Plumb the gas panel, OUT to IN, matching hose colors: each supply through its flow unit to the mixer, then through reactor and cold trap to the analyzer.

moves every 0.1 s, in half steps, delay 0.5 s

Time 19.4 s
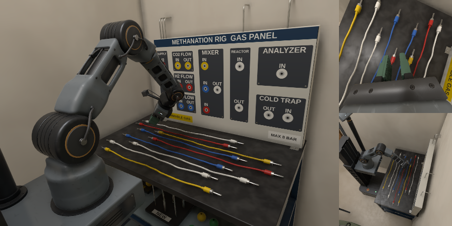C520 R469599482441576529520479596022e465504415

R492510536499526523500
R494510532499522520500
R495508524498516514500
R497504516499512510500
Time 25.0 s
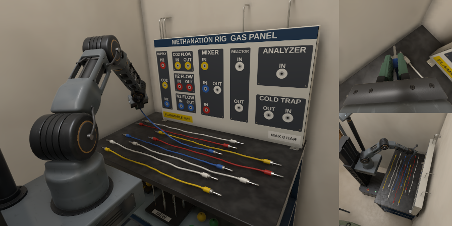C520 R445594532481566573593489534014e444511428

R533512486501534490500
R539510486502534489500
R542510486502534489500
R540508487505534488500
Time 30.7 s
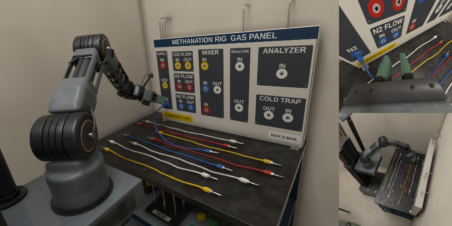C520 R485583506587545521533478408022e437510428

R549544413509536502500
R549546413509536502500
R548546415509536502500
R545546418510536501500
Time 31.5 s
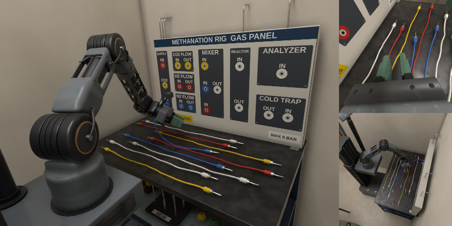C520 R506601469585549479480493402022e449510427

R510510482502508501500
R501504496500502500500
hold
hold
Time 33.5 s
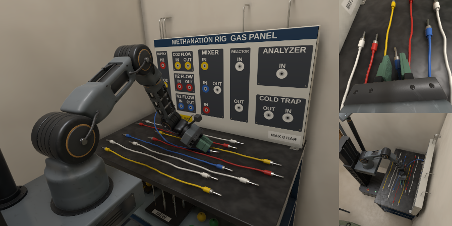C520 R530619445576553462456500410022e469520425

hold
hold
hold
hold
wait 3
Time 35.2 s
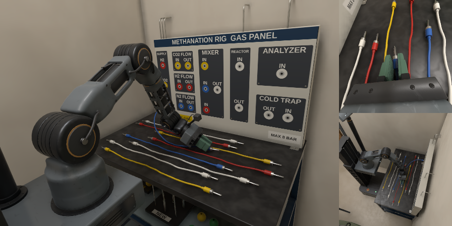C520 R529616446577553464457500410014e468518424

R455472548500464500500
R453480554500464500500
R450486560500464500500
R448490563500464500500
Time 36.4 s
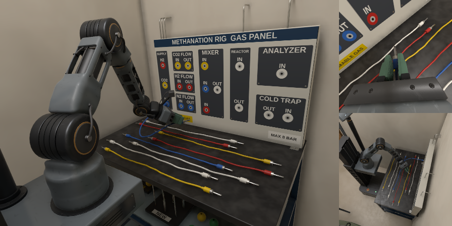C520 R502597478580552529534500406014e449500418

R493498571498468499500
R502500565498474499500
R511500552500482500500
R517498536500490500500
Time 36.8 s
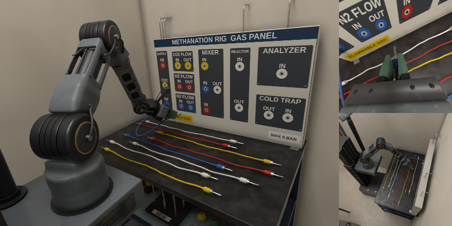C520 R495596494569552551559502419014e448502420

R513498519
hold
hold
hold
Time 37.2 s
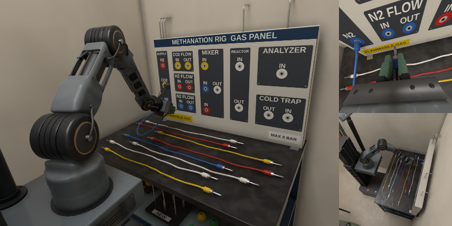C520 R493596509555552565576500435014e450506423

R508500509
R516502522
R517502523
R517498520
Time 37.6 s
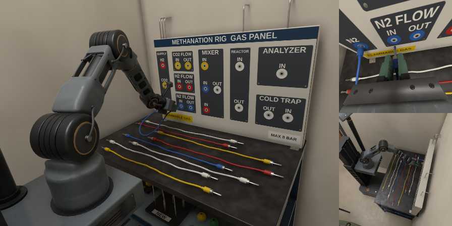C520 R495596514552552567579500439014e452508425

R518498521
R520500526
R523500528
R525500530
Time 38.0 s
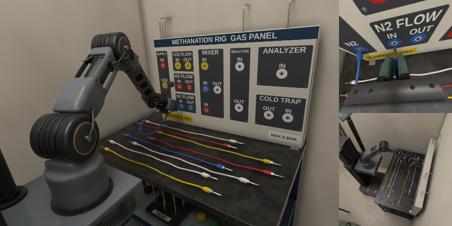C520 R497596517552552567579500439014e453510426

R523498531
R520498526
R513498519
hold
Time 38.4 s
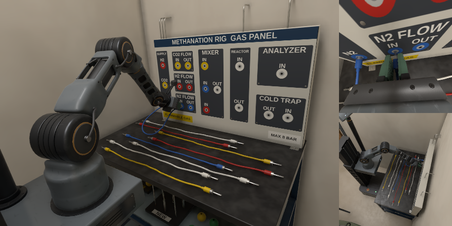C520 R501596522552553567579500439014e455514427

hold
R505498507
R498498499
R497498497
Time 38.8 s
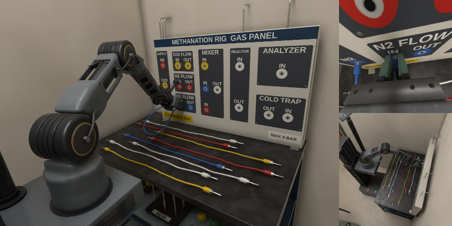C520 R503596524551554567579500439014e456516429

hold
hold
R498498499501500498510
R498498499501500498508
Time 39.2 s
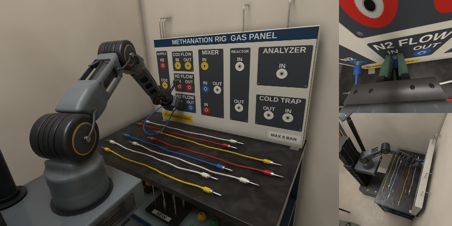C520 R503596524552554567579500439014e456516428

hold
hold
R494494492
R486480480500502500500
R483470464502508501500
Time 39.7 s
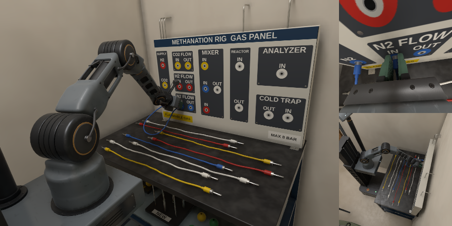C520 R503596524552553567579500439016e456516428

R491470452503518500500
R501480448504528501500
R512492447504536501500
R519502448502538501500
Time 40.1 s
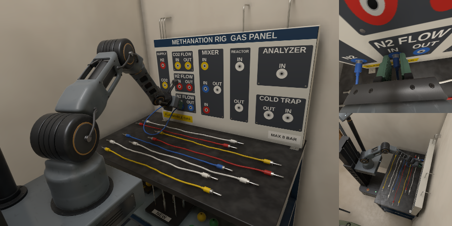C520 R502595523552552567579500439022e455515428

R521508449499538502500
R523510449499538502500
R526514449497538500500
R529516448497538500500
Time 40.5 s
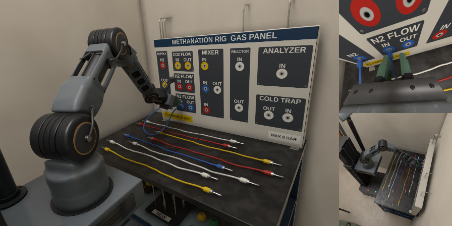C520 R501590512562551560568502427022e452507423

R531518450499538502500
R532520451499538502500
R535520454499538502500
R538522456499538502500
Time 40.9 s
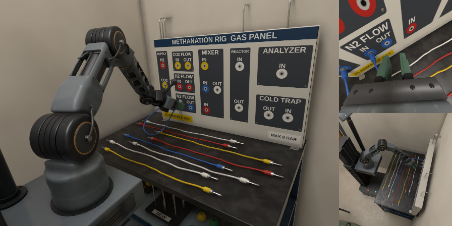C520 R505591501576551540545503411022e450506423

R541524456500538500500
R541526456500538500500
R539526455499538502500
R542526452499536502500
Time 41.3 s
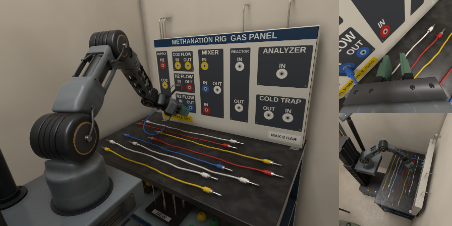C520 R512595490584552516517502402022e452508425

R543526450499536502500
R541526450499538502500
R541526450499538502500
R538524454498534499500
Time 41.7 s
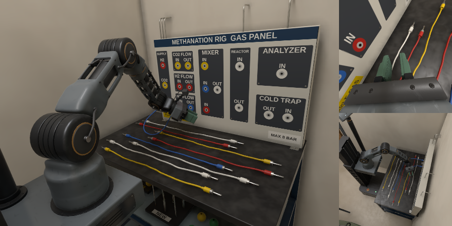C520 R521601480584553491488502401022e457514427

R533522460498532499500
R526518467500528500500
R518512476500520500500
R512506484500512500500
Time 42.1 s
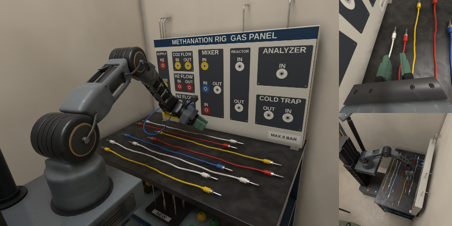C520 R530606469578554467460500408022e463522428

hold
hold
hold
hold
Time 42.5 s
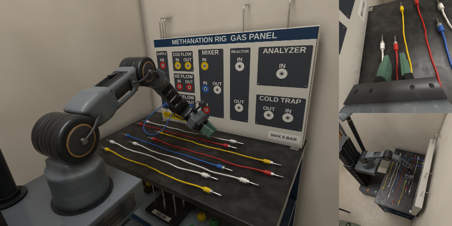C520 R537611461568553449440500420022e470530429

R529508485500498500500
R553516472500496500500
R553526469500496500500
R535532475
R522532484
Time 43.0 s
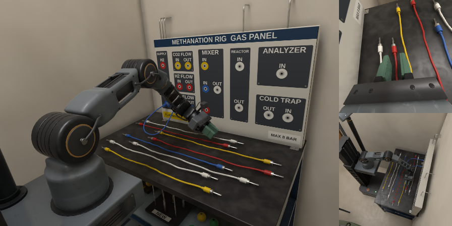C520 R538611459566553447438500422022e471532428

R512528492
R505516497
hold
hold
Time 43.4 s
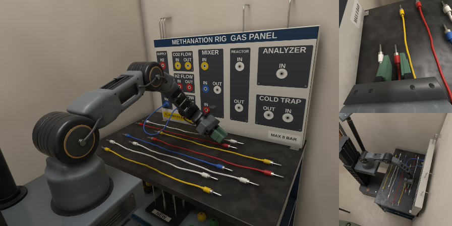C520 R548616454567553448439500421022e476534426

R500502500500500500478
hold
hold
hold
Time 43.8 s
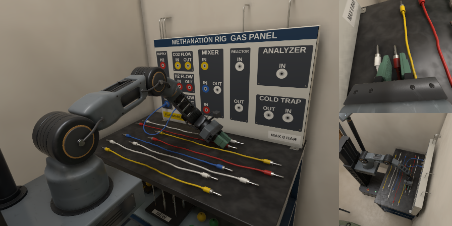C520 R550620452568553449439500420022e478538426

hold
hold
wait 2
R504484493500500500500
R506464481497500500500
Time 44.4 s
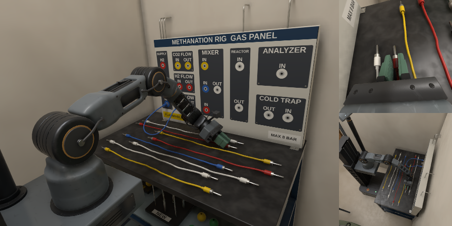C520 R550620452567553448439500421015e478538426

R511448460492502501500
R516444439486504501500
R522442423485506502500
R524438415482506503500
R525438413482508503500
R525440413483508501500
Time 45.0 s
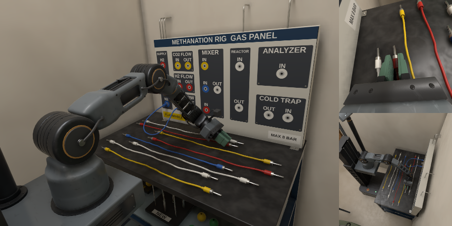C520 R550617450567552448439499420014e479535425

R525440413484508500500
R523438413484508500500
R521438415486508498500
R521438415486508498500
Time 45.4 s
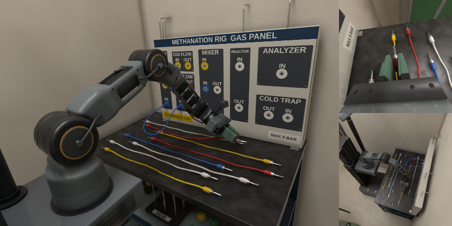C520 R555604434565547440437489423014e481523417

R521434415486508498500
R519432418487508497500
R516430418487508497500
R513428421486508498500
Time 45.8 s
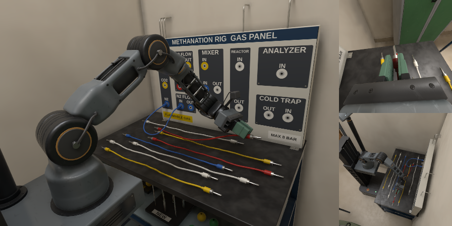C520 R560590415561540431433480429014e483513408

R509424426484506497500
R503418436484502494500
R489410458483494495500
R474408488483486498500
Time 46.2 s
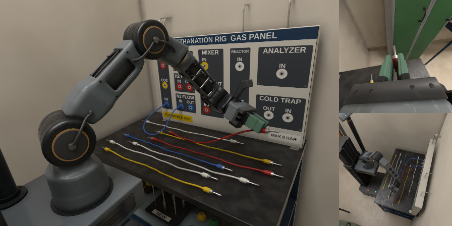C520 R565576396557531424428474435014e483505398

R462418528486476501500
R455436561492470503500
R450450578495468506500
R452458585498468506500
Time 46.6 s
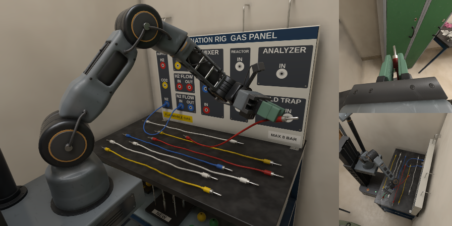C520 R567559380555521419425469441014e480497389

R452464588499468507500
R452466588501468508500
R451466590502470510500
R452468591505470510500
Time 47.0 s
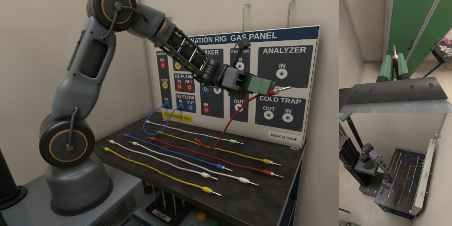C520 R559541385568513428436462433014e466486384

R452472594505468510500
R450472594504468511500
R448476596504468511500
R450480597504468511500
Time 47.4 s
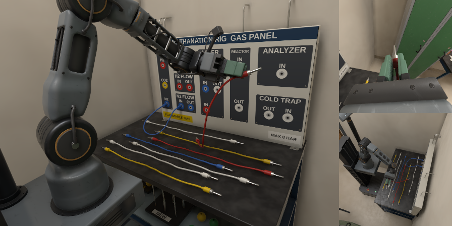C520 R548532404583516446456458420014e453481382

R450484597502466510500
R447490597502466510500
R446494599504468511500
R444498600504470511500
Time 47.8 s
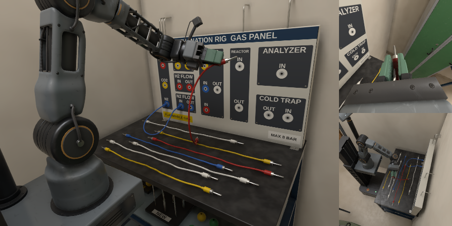C520 R537525424591524467479458412014e444478379

R443504599504470511500
R443508596502470510500
R441512595502470510500
R438518595504472511500
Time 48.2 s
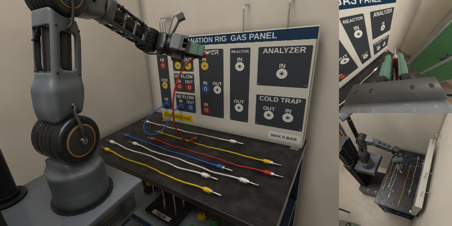C520 R525522445595531491505459409014e441478379

R440522593504472511500
R438526592504474511500
R439528591504476511500
R439530591505476510500
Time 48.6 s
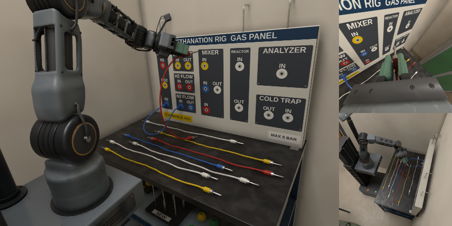C520 R513522466592538513528461412014e440479383

R438532589505476510500
R438534589505476510500
R442534590506478511500
R446534589506480511500
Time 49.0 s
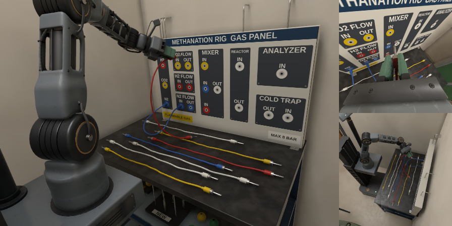C520 R499526486584545531548466419014e439481391

R456532584506482511500
R467526575506486508500
R486518559505492507500
R497510543505494504500
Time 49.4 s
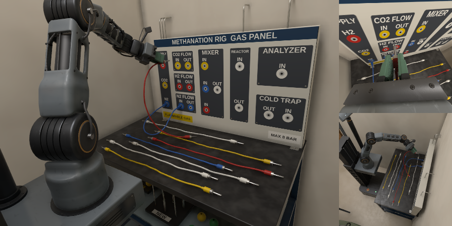C520 R485533506574549547564472428014e438485401

R503506521
R503502505
hold
hold
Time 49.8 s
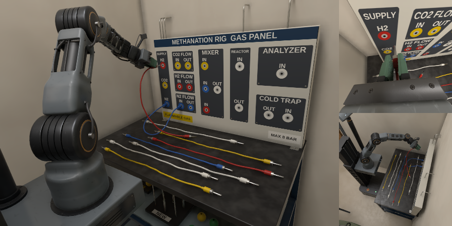C520 R475539524563552558575480436014e437493413

hold
R509502511499498502500
R516502522
R519502524
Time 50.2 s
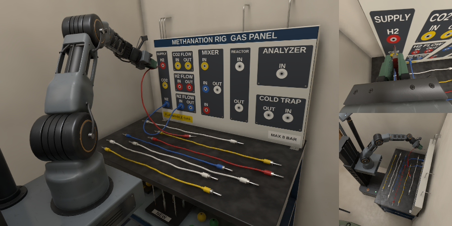C520 R475541530561551561577483438014e438496417

R516500522
R517500523
R520500526
R523500528500498500500
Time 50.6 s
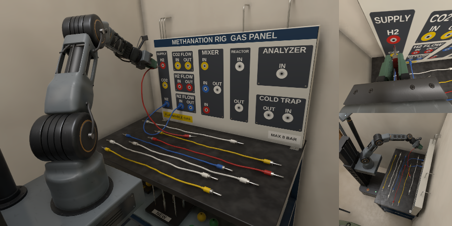C520 R476541530560552561577483439014e438497417

R525500532
R523500531
R522500533
R519500527
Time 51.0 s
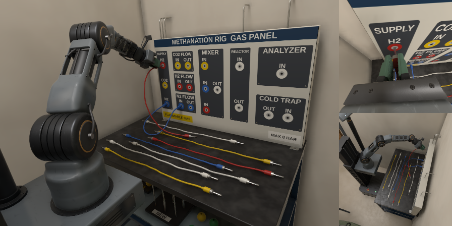C520 R480541536560552561577483439014e440502422

R514500518
R511500515
hold
R509500514
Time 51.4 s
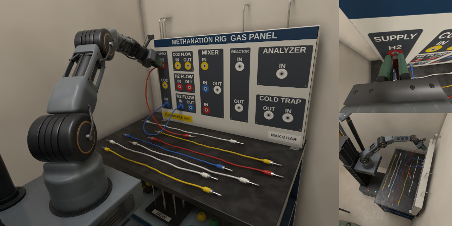C520 R482541538559555559577482439015e441507426

R505500507
R497500500
R497500497
hold
hold
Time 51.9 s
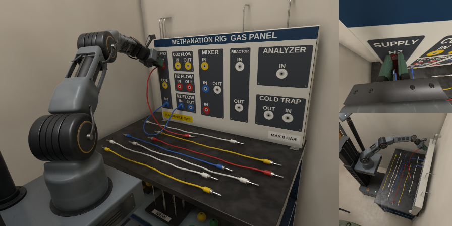C520 R483541540559554560577482439014e442508427

R498500499500502500513
hold
hold
hold
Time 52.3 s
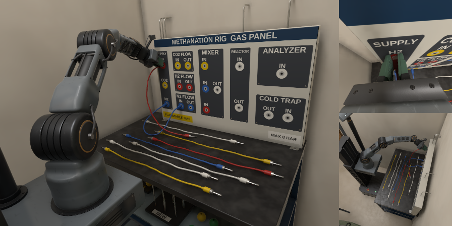C520 R483541540559553561578483439014e442507426

hold
hold
R500498497
R489486488
R480476474498500499500
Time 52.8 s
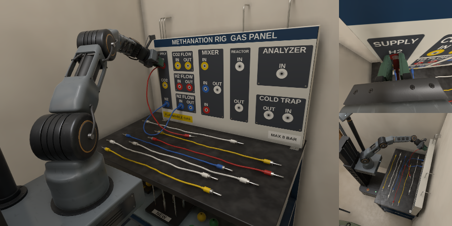C520 R483541540559553561577483439023e442507426

R474478451498504496500
R475492431497510495500
R488520420498516496500
R500550418500522500500
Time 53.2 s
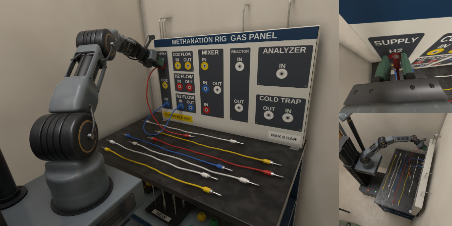C520 R483541539560553561577483439027e442506426

R508572424499524507500
R511582430498526511500
R514588435498528514500
R516588439501530514500
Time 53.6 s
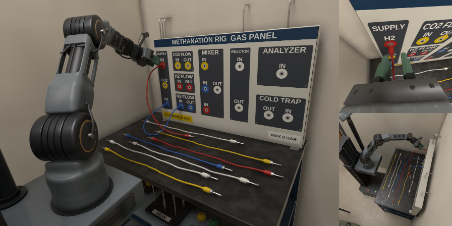C520 R477538527564551557574480436027e438497417

R519590442502532513500
R519590445503534508500
R520590446505534507500
R518590446506532505500
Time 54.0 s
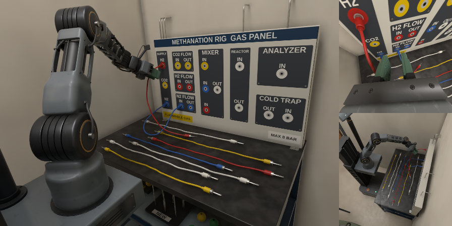C520 R479554511570555544562483423027e437492411

R516590448507530504500
R515590449507530504500
R514584454506528502500
R511572460507524501500
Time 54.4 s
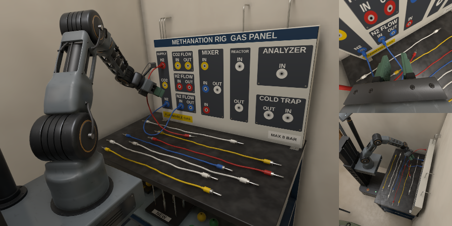C520 R483574498575560528542490410027e438494414

R509556468506520500500
R507540477503514500500
R502520489502506501500
R500506497
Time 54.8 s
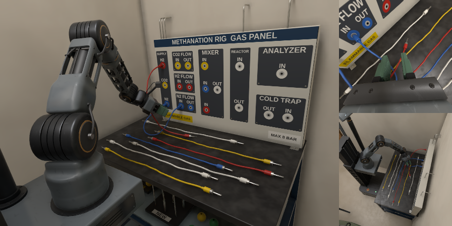C520 R486593487578561514520496402027e440500421

hold
R500500500500500500500
hold
R504502501
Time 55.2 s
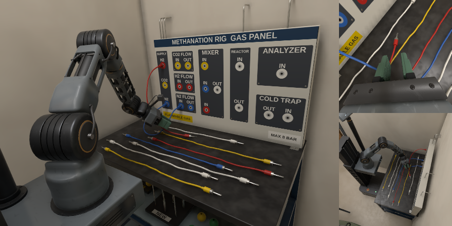C520 R488605480579561506507500400027e442507426

R533514505500504500500
R562526509501508498500
R574532509500510497500
R573534508500510497500
R560536504501508498500
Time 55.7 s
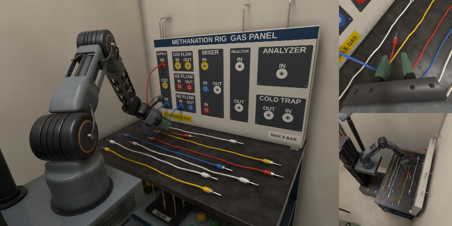C520 R488605480579561506507500400027e442507426

R543536500
R524534500500502500500
R511530499
R506516500
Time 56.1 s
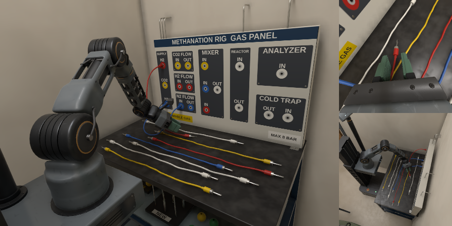C520 R501611482580560501501500400027e448513429

hold
R500500500
hold
hold
